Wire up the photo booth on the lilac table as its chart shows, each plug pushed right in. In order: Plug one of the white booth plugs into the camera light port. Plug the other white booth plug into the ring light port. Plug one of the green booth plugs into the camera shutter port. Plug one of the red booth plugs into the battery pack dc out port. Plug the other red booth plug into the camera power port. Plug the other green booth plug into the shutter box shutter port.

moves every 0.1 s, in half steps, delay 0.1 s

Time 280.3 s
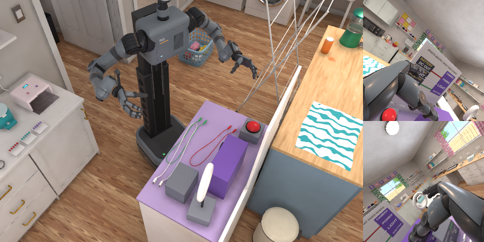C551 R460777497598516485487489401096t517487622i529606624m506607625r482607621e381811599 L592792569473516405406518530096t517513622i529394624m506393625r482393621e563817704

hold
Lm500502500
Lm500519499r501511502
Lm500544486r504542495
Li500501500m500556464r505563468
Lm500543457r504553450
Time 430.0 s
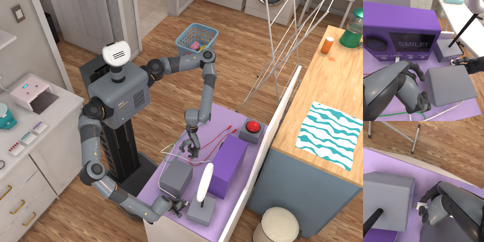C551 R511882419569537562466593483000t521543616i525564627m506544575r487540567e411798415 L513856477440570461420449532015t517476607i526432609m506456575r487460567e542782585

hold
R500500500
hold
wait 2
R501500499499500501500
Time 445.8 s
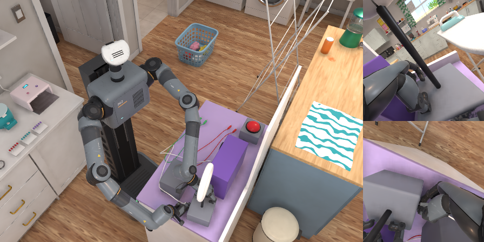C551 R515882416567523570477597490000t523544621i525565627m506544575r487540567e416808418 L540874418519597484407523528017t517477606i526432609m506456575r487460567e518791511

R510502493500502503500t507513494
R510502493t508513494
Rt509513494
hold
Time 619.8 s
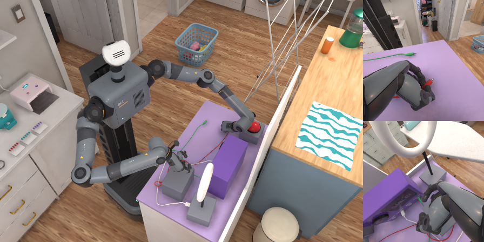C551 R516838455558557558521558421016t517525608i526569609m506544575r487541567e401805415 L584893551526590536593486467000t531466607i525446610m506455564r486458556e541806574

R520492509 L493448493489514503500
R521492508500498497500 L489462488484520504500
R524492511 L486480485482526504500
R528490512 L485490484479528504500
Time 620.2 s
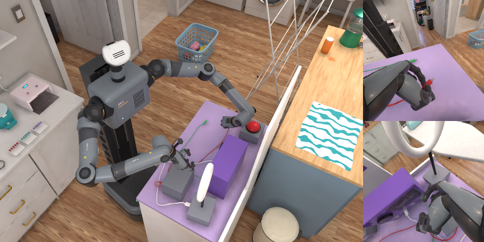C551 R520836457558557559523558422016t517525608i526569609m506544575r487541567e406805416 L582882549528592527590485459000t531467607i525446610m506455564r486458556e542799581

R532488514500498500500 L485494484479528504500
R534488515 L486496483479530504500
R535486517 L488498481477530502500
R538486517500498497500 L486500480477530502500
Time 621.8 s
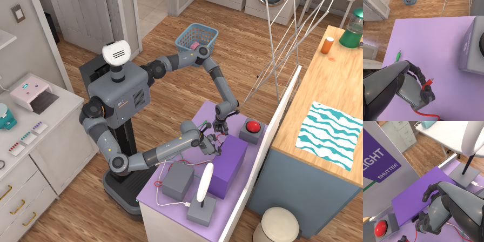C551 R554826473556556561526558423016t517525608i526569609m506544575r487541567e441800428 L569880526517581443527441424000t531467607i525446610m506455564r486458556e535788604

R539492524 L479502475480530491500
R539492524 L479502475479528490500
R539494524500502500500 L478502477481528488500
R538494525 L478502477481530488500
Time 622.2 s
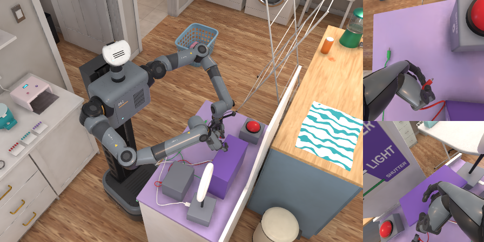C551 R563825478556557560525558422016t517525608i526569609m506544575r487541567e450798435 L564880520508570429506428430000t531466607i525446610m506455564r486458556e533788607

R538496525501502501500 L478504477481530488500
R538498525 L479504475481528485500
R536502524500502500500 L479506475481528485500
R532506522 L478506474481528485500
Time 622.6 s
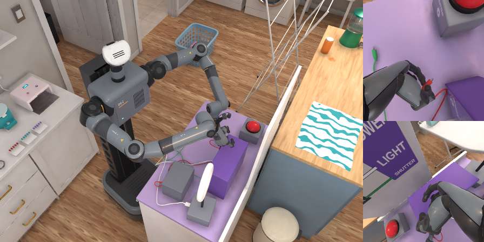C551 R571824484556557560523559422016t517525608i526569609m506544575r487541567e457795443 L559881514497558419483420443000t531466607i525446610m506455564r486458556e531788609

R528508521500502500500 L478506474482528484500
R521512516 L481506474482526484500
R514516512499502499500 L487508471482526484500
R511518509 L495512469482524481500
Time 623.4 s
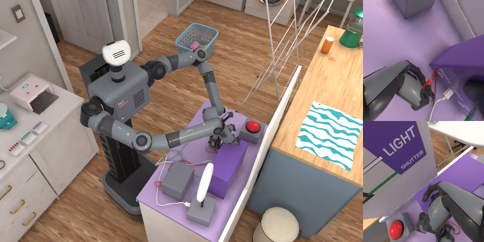C551 R579829490557557559522558422016t517525608i526569609m506544575r487541567e463794452 L554884502477541412449418475000t531466607i525446610m506455564r486458556e531796608

L499498501500500500500
hold
hold
hold
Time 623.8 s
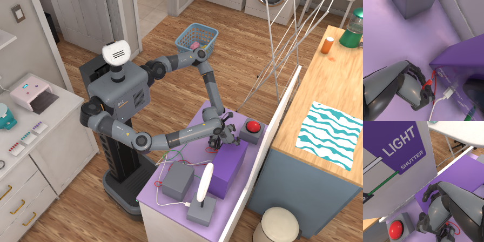C551 R579829490557557559522558422016t517525608i526569609m506544575r487541567e463794452 L554884501477541412448418476000t531466607i525446610m506455564r486458556e531796608

hold
L503502494502502496500
L507506487503502492500
L507506485504502493500
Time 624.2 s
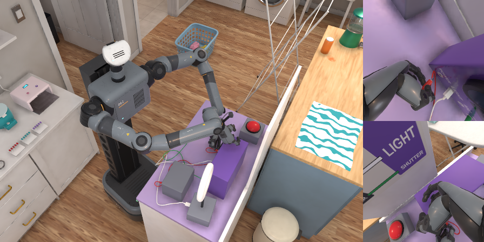C551 R579829490557557559522558422016t517525608i526569609m506544575r487541567e463794452 L554884501477542412447419476000t531466607i525446610m506455564r486458556e532796608

L507506485504502493500e510502482
L507506487503502492500
L507506487504502493500
L504504493504500496500
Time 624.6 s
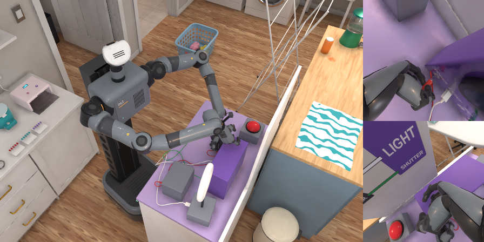C551 R580829490557557559522558422016t517525608i526569609m506544575r487541567e463794452 L556886498478545413442423475000t531466607i525446610m506455564r486458556e533798604

hold
hold
L500500500499500499500
R500504500 L499498499
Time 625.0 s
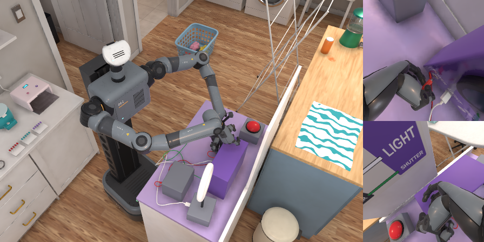C551 R579829490557557559522558422016t517525608i526569609m506544575r487541567e463794452 L557886497479547414440425473000t531466607i525446610m506455564r486458556e534798603

R499506499e499512501 L499498499497498497500
R497508497 L500498500
R496510498
R496510498
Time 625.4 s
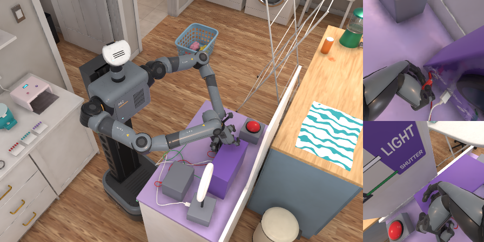C551 R579830490557557559522558422016t517525608i526569609m506544575r487541567e463796452 L556886497480546413439425474000t531466607i525446610m506455564r486458556e534798604

R497508497
R497508497
R499508499
R499508499
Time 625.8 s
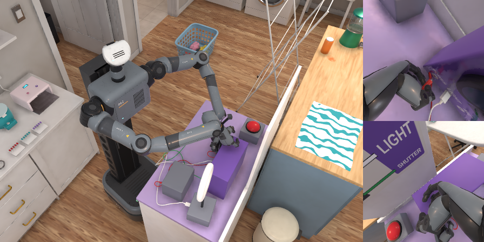C551 R579832489557557559522558422016t517525608i526569609m506544575r487541567e462797451 L556886497481546413439425474000t531466607i525446610m506455564r486458556e534798604

R499510501
R500512500
R500512500
R499512499
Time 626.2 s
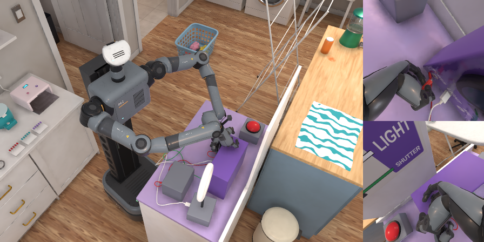C551 R579834489557557559522558422016t517525608i526569609m506544575r487541567e462798451 L556886497481546413439425474000t531466607i525446610m506455564r486458556e534798604

R500510500
R500500500
Rr500500501
hold
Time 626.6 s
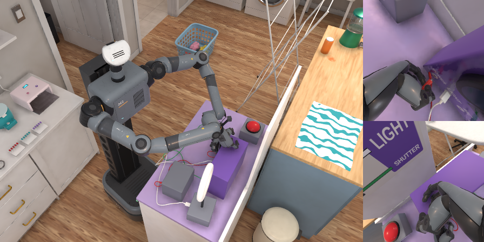C551 R578836489557558558522558421016t517525608i526569609m506544575r487540566e462799452 L556886497481546413439425474000t531466607i525446610m506455564r486458556e534798604

hold
hold
hold
R500518500
R500532500
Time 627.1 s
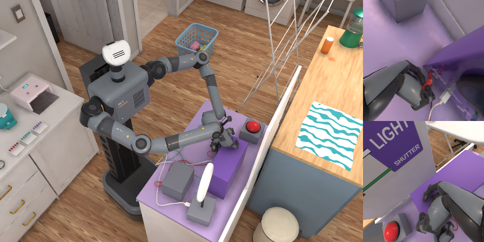C551 R579835489557557558522558422016t517525608i526569609m506544575r487540567e462799452 L556886497481546413439425474000t531466607i525446610m506455564r486458556e534798604

R499534501r500501501
Rr500501502
Rr500503504
hold
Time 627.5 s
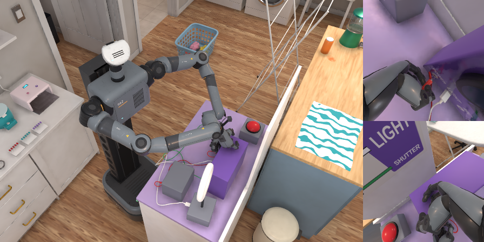C551 R579836488557559558523556421016t517525608i526569609m506544575r487538564e462798452 L556886497481546413439425474000t531466607i525446610m506455564r486458556e534798604

Rr500504505
hold
Rr500504505 L504500499
hold
L504502499
hold
Rr500504505 L503502497
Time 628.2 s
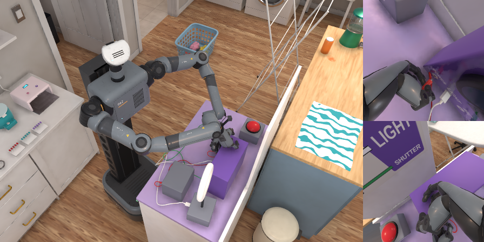C551 R579836489556559558523556420016t517525608i526569609m506544575r487539565e463798452 L556886497481546413439425474000t531466607i525446610m506455564r486458556e534798604

hold
L503496497503500500500
Rr500504505 L503488497507500499500
Rr500505506 L503480497511500497500
L503476497513498496500
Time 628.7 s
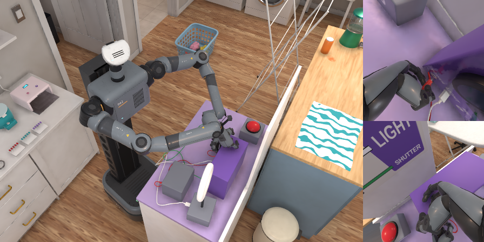C551 R578836489556560558523556420016t517525608i526569609m506544575r487539566e463798452 L556884497481548414438426472000t531466607i525446610m506455564r486458556e534797603

L504474496511498495500
L504474496511500495500
L506478497511500495500
L506480497510500493500
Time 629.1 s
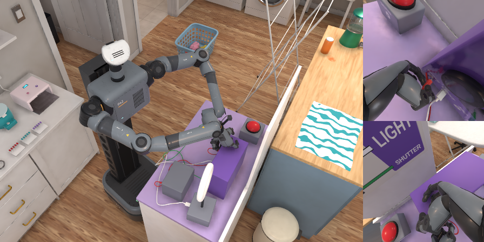C551 R578836489556560558523556420016t517525608i526569609m506544575r487540567e463798453 L557878497484557420436432465000t531466607i525446610m506455564r486458556e535794603

L504488496507500496500
L504496496
hold
hold
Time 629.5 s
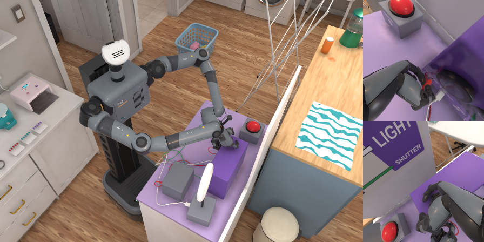C551 R578836489556560558523556420016t517525608i526569609m506544575r487540567e463798453 L557876497486561422434435462000t531466607i525446610m506455564r486458556e535793602

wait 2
L503504497
L503506494
Rr500504505
hold
L504502499
hold
L504510499
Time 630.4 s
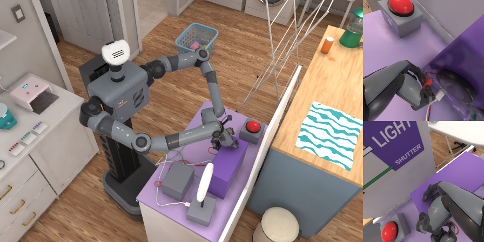C551 R578836489556560558523556420016t517525608i526569609m506544575r487540567e463798453 L557876497486561422434435462000t531466607i525446610m506455564r486458556e535793602

L506518500500502500500
L506524500
L506528497
L504528496
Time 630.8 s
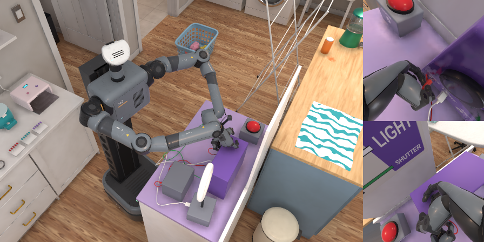C551 R578836489556560558523556420016t517525608i526569609m506544575r487540567e463798453 L558880497485561422434435463000t531466607i525446610m506455564r486458556e535794602

L503526497
L503524497
L503520497
L503514497
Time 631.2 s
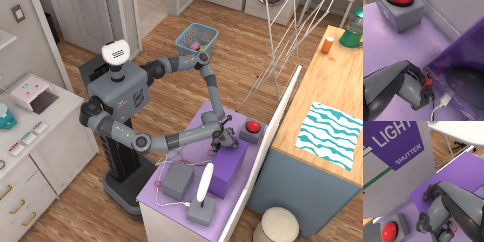C551 R578836489556560558523556420016t517525608i526569609m506544575r487540567e463798453 L558885497485561422433435463000t531466607i525446610m506455564r486458556e536798600

L503510497
hold
hold
hold
L506502497501500501500
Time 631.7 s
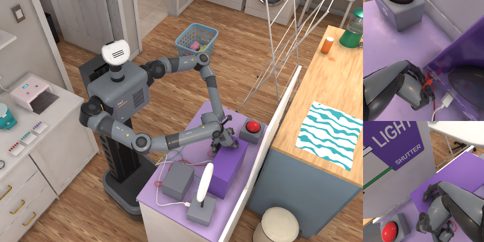C551 R578836489556560558523556420016t517525608i526569609m506544575r487540567e463798453 L558886497485561422434435463000t531466607i525446610m506455564r486458556e536799600

L507504496
L507504496501502501500
L507504496
L507502496
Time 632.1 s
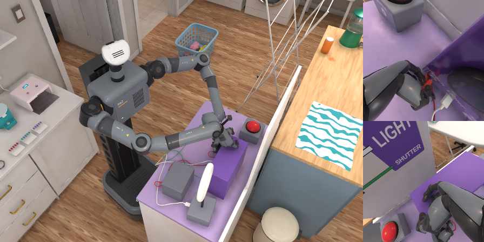C551 R578836489556560558523556420016t517525608i526569609m506544575r487540567e463798453 L558886497484561422434435463000t531466607i525446610m506455564r486458556e536799599

L509502495
L510502493
L510502493
hold
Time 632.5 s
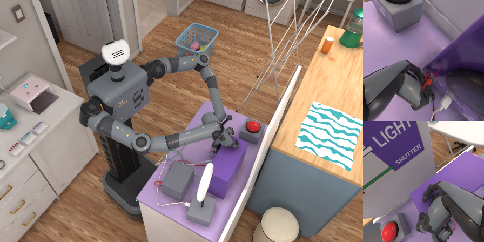C551 R578836489556560558523556420016t517525608i526569609m506544575r487540567e463798453 L559886496484561423434435463000t531467607i525446610m506455564r486458556e536799599

L510502496
hold
hold
L511502495501496501500
L514502492501492501500
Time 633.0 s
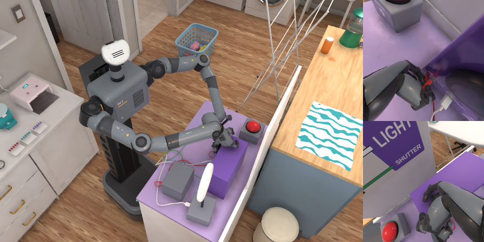C551 R578836489556559558523556420016t517525608i526569609m506544575r487540567e463798453 L559886496484561423434435463000t531467607i525446610m506455564r486458556e536799599

Rr500503504 L516502491500490500500
L517500492500490500500
L519500491500492500500
L520500489500492500500
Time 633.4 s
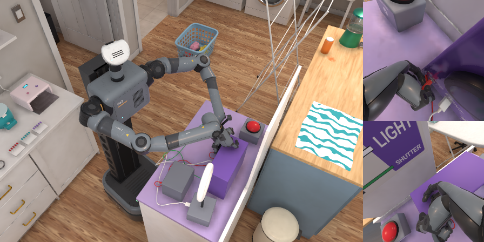C551 R578836490556559558523556420016t517525608i526569609m506544575r487540567e463798453 L560887495488561422436435459000t531467607i524446610m506455564r486458556e536800598

L522500488500490500500
Rr500503503 L522500488500490500500
hold
hold
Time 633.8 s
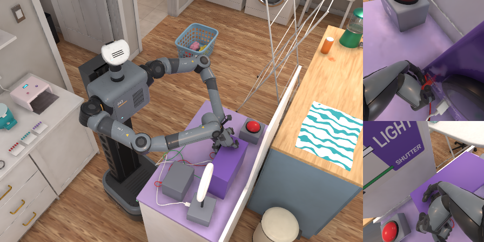C551 R578836490556559558523556420016t517525608i526569609m506544575r487540567e463798453 L561887495493561421439435455000t531467607i524446610m506455564r486458556e536801597

L507500499
L498500504
L496502504
hold
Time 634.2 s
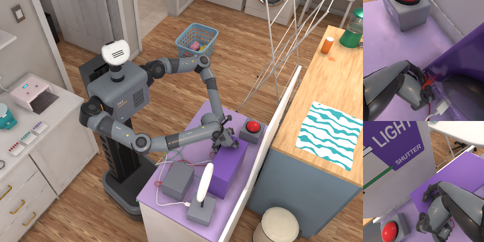C551 R578836489556559558523556420016t517525608i526569609m506544575r487540567e463798452 L561886495494561421439435455000t531467607i525446610m506455564r486458556e536801597

hold
R503516497504502499500 L501504499t488493498i499510492m500501508r500502507
R506504497500500500500r500504505 L503504497t484505500i501488498
R507498496 L504502499501500499500t484512501i502481497
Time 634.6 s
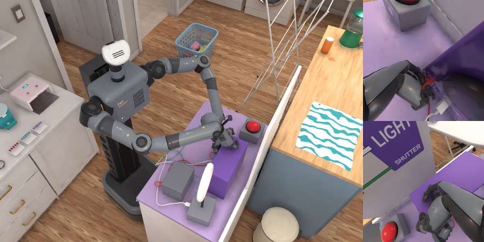C551 R579836489555560557522556420016t517525608i526569609m506544575r487540567e463797453 L560886495493561421439435455000t531466607i525446610m506456565r487458557e536801597

R506494495 L501500499t486513501i502481497m500500506r500500506
R503490497r500503502 L501498501t490511500i501491500m500500504r500500504
R500482500r500499499 L503490506t499501499i500498502
R500468500r500498497 L501476518t504497499i500501502
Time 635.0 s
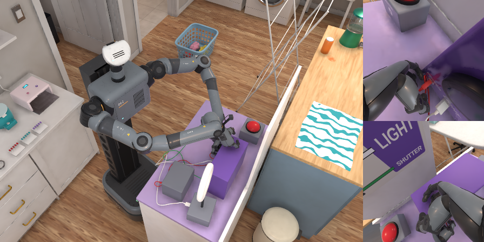C551 R579835489556561557522556420016t517525608i526569609m506544575r487543571e463796453 L560886495493562422439436454018t514478608i526429607m506456573r487460565e536801597

R501458501r500497497 L494462528t506496500i500502502
R500456503r500497497 L486452532i500502501
R497462503 L485450528i500502500
R497478500 L488468517
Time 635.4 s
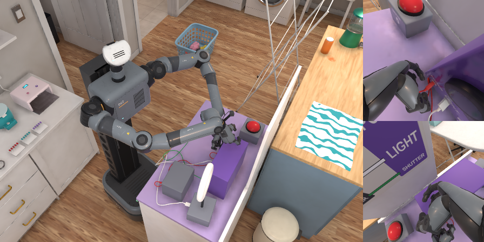C551 R580826489556560557522556420016t517525608i526569609m506544575r487541568e464793453 L559879500494562422439436454017t517476608i526430609m506456575r487460567e535794603

hold
hold
hold
hold
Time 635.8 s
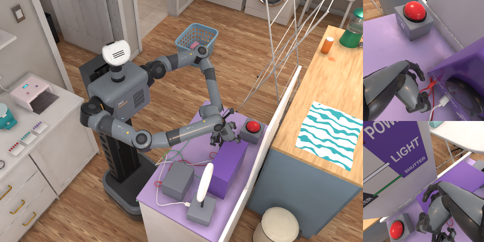C551 R579823489556560557522556420016t517525608i526569609m506544575r487540567e464791453 L558874502494562422439436454015t517476608i526431609m506456575r487460567e534790605

hold
L499498501
L497496503
hold
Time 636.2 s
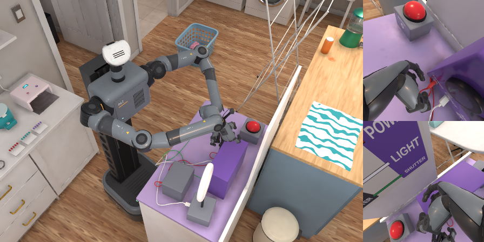C551 R579823489556560558522556420016t517525608i526569609m506544575r487540567e464791452 L558874502494562422439436454015t517476608i526431609m506456575r487460567e534790606

hold
hold
R494494505497492500500 L487488495501508501500
R488488511494482500500 L473476489503514503500
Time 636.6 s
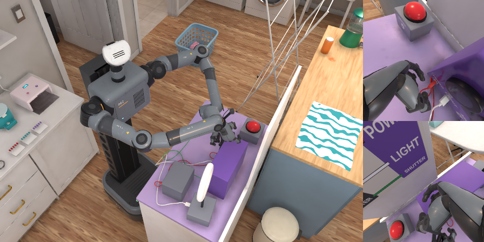C551 R579823489556560558523556420016t517525608i526569609m506544575r487540567e464791452 L557874502493562422438436455015t517476608i526431609m506456575r487460567e533789606

R485484514492478500500 L464466485504520502500
R485484514492478500500 L458460482504526502500
R487482515492478500500 L457454478503532500500
R488484514493480498500 L457454475501534499500
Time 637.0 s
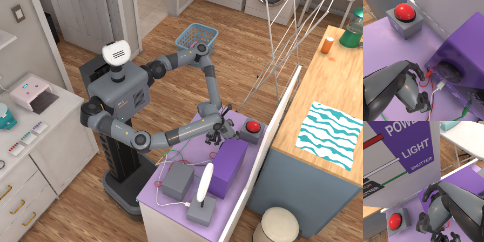C551 R576820492546563562536551422016t517525608i526569609m506544575r487540567e463791451 L549866499479564426432436464015t517476608i526431609m506456575r487460567e533786606

R488486514493480498500 L461456473499534496500
R485486514493478498500 L465458472497534494500
R484484515493478498500 L468458472496534493500
R484484515493478498500 L468460475496534493500
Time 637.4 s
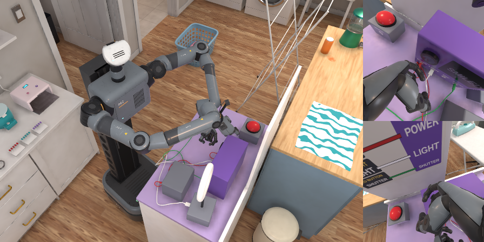C551 R573817496537566565549546426016t517525608i526569609m506544575r487540567e462790449 L540856493463564433423439483015t517476608i526431609m506456575r487460567e534784605

R484484515492478500500 L469460479495532491500
R485484514492478500500 L471460484492530488500
R485484514493478498500e499504499 L471462489492530486500
R484484515493480498500 L469460496492530486500
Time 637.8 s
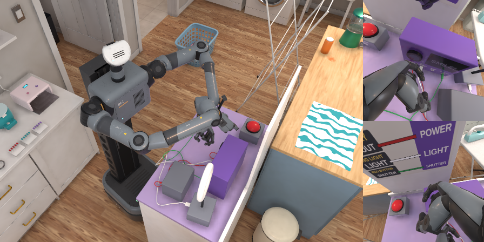C551 R569813499526570566561541432016t517525608i526569609m506544575r487540567e462789448 L533847489453565440417445505015t517476608i526431609m506456575r487460567e534782605

R483486516493480498500 L470456506492526483500
R483486514493478498500 L471454516491524481500
R483486514494478497500 L475458523491520481500
R484486515494480497500 L482466525492514483500
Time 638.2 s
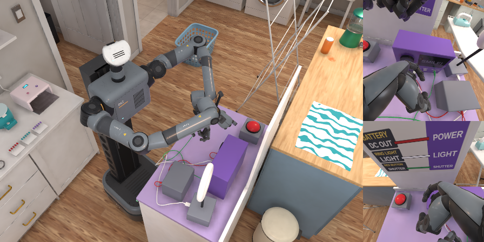C551 R566811502518573566571537440016t517525608i526569609m506544575r487540567e461789448 L527839491451568445413456523015t517476608i526431609m506456575r487460567e530776609

R490490510496488498500 L491482517
L497494506500502497500
hold
hold
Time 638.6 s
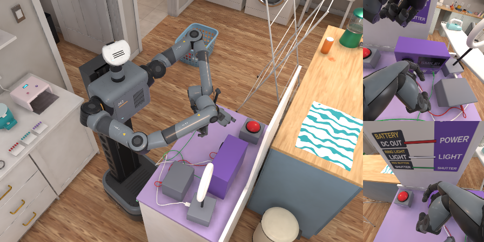C551 R563809504513575565577534446016t517525608i526569609m506544575r487540567e461788447 L525834494453570446412464530015t517476608i526431609m506456575r487460567e526769613

hold
hold
B499500499
B498500495
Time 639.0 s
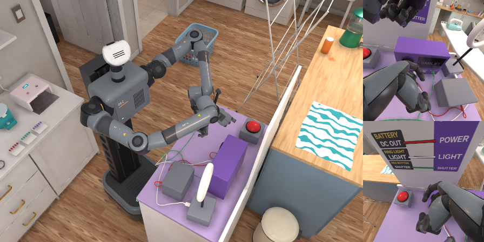C551 R564809504513575565577534446016t517525608i526569609m506544575r487540567e461788447 L525834494453570446412464530015t517476608i526431609m506456575r487460567e526769613

B496500488
B493500480
B491500474
R496498498 L496498498 B489500469
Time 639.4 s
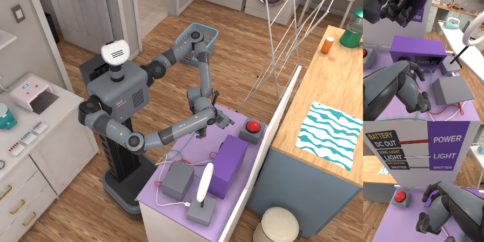C551 R561809499515575565574535442016t517525608i526569609m506544575r487540567e457788447 L522834491451570448413464534015t517476608i526431609m506456575r487460567e527769611

B487500464
B484501458
B482501453
L497500500 B481501448
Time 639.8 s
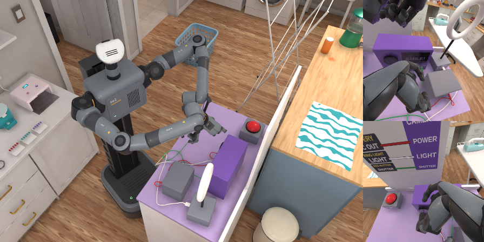C551 R550809487523575562567535434016t517525608i526569609m506544575r487540567e442788448 L511834484445570455418464544015t517476608i526431609m506456575r487460567e530770603

R496498498 B479501444
B477501439
B476502435
B474502431
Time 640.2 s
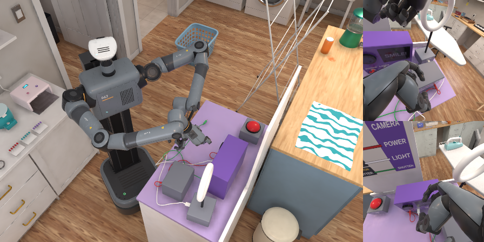C551 R532809471533575557554535423016t517525608i526569609m506544575r487540567e420788451 L492834475438570465427464558015t517476608i526431609m506456575r487460567e532770590

B473502428
B472502426
B471502422
B470502420
